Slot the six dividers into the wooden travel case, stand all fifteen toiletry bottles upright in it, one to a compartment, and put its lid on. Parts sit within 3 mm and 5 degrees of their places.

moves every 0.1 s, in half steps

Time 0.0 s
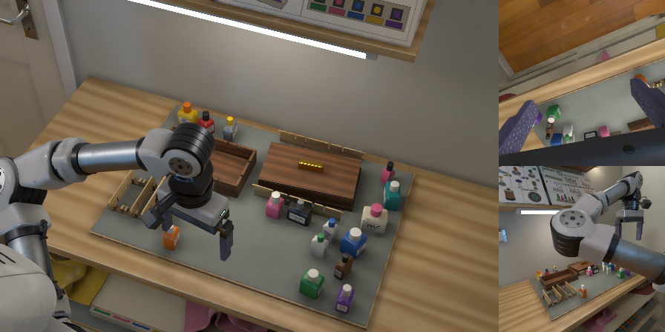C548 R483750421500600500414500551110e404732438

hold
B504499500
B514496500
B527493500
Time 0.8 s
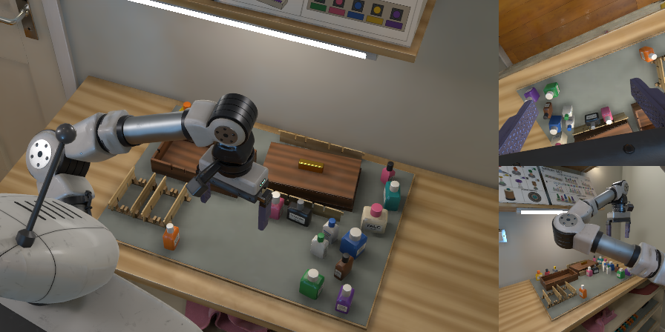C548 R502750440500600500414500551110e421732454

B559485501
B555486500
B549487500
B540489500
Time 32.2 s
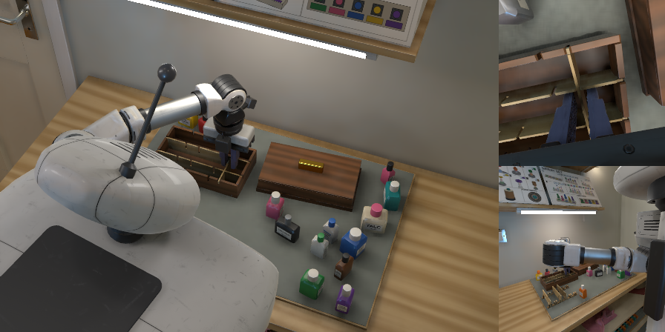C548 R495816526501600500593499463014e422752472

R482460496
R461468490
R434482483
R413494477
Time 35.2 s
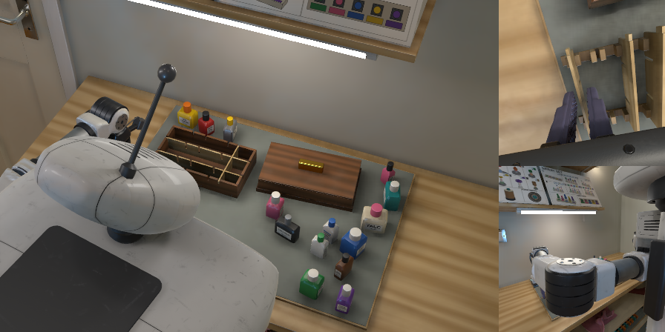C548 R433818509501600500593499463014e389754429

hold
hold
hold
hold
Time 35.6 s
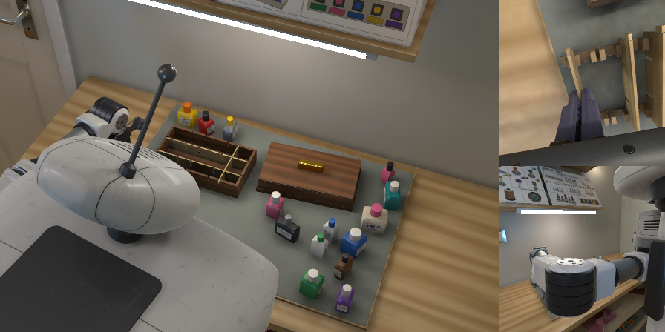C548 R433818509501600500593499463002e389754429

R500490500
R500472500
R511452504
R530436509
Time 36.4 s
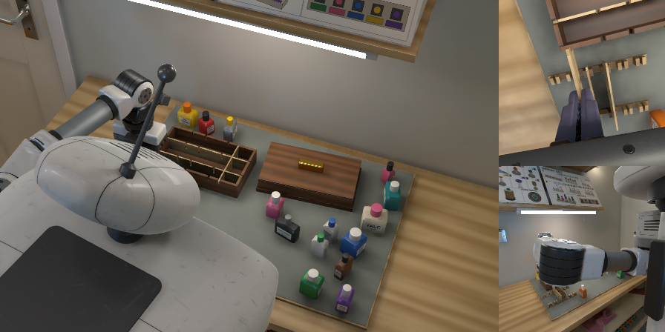C548 R449803515501600499593499463002e396746441

R607492536
R607494536
R605494537
R603496534
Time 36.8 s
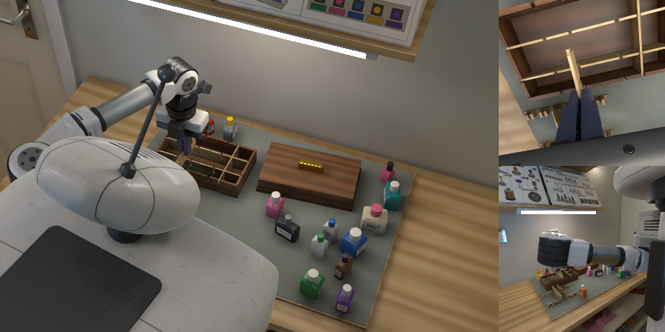C548 R472801523501600499593499463002e409744458

R589500529502498499500
R570508524
R546514517
R523518507
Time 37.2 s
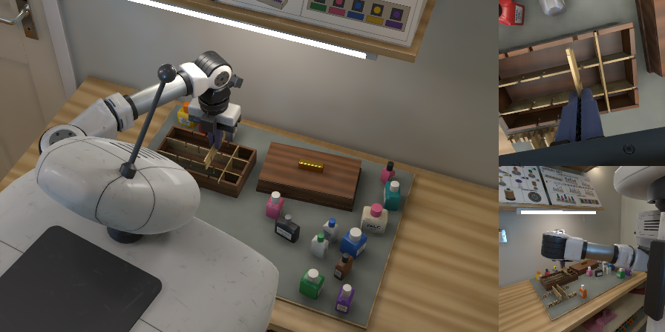C548 R488803528501600500593499464002e419744468

R507518502
R500514500
R500510500
R500504500
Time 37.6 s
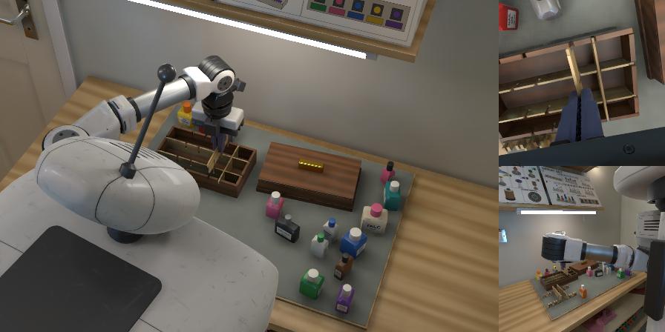C548 R489806528501600500593499464002e420746469

hold
hold
R500506500
R500512500
R500518500e501514504
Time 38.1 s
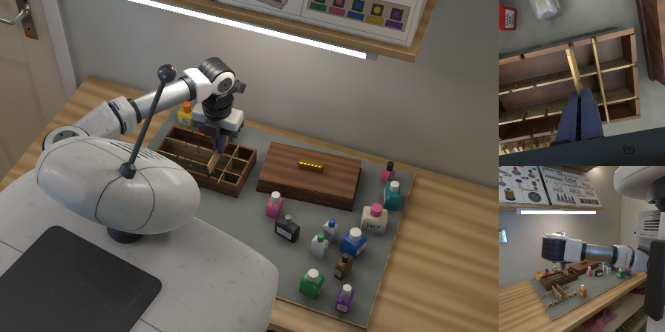C548 R489807528501600500593499464002e420746469

R500522500e501516504
R500528500501502502500e501516504
R500530500
R500530500500500500500
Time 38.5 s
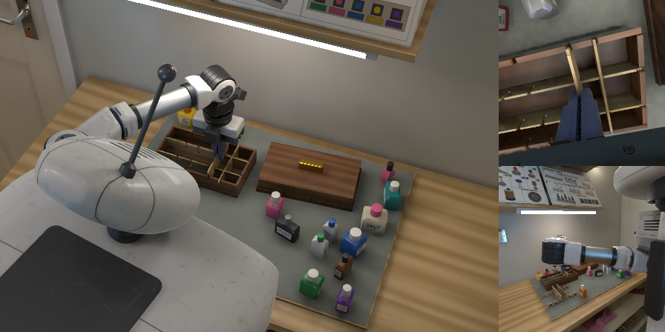C548 R489813528500600500593500463002e420750470

R500528500
R500524500
R500514500
hold
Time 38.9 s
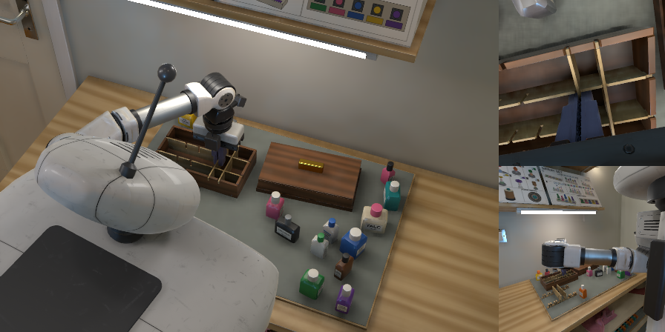C548 R489817528500600500593500463002e419752470

R500502500
hold
hold
R500502500500500500514
R500502500500500500512
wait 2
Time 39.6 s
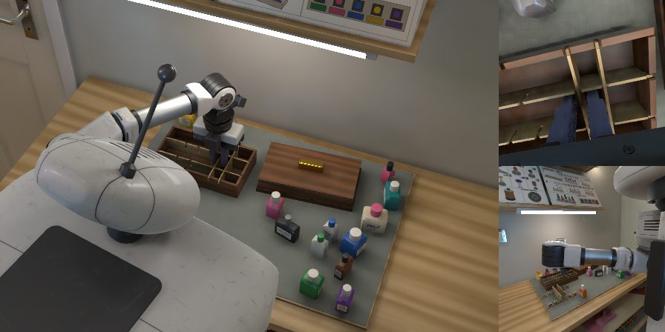C548 R489818528500600500593500463016e420752470

hold
hold
R500492500
R500478500
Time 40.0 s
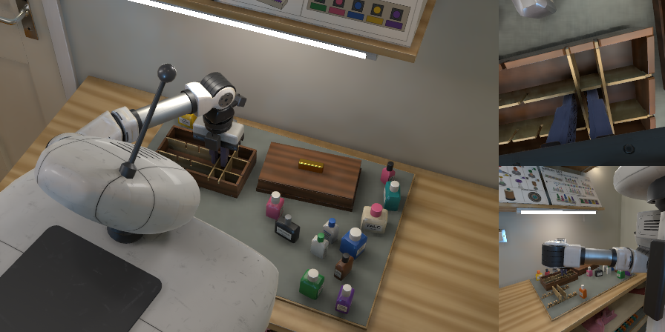C548 R489817528500600500593500463014e419752470

R495466497498500501500
R484460490496500501500
R465468474490500503500
R441480457482500506500
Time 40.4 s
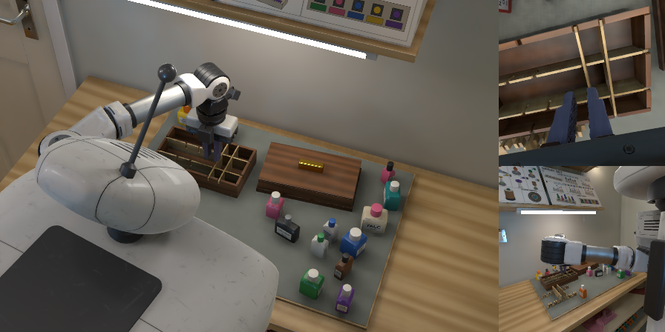C548 R483809524499600495593499463014e418748468

R422490446476500509500
R413496438473500511500
R412498437471500512500
R413498438473500511500
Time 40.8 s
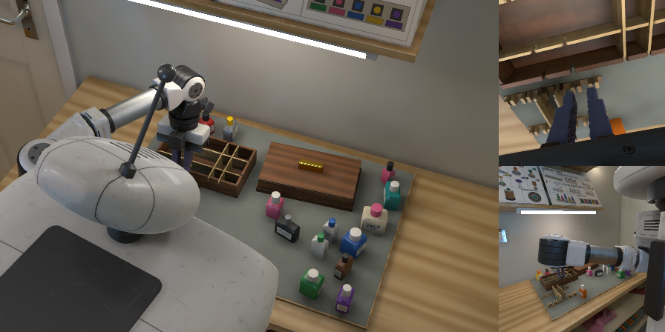C548 R467808513492597478593499463014e410746460

R422502446477500510500e478470466
R436506454479500509500e486468473
R454508467485500507500e491482482
R472510481491500505500e493500491
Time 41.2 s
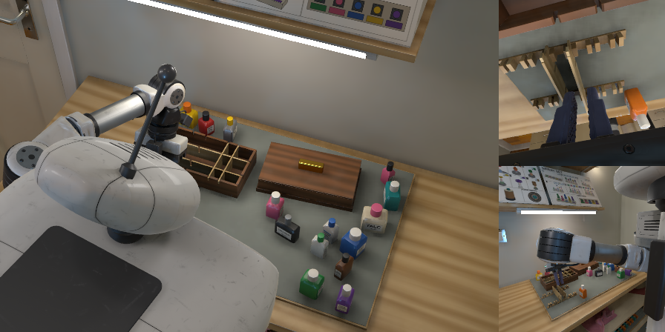C548 R453810502486592463593499463014e406741454

R487508490
hold
hold
hold
hold
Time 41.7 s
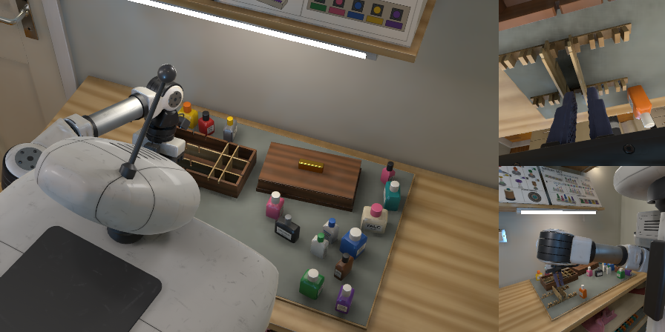C548 R452810501486592462593500463014e405742453

R501510502497500500500
R504518502
R504526502
R501526502
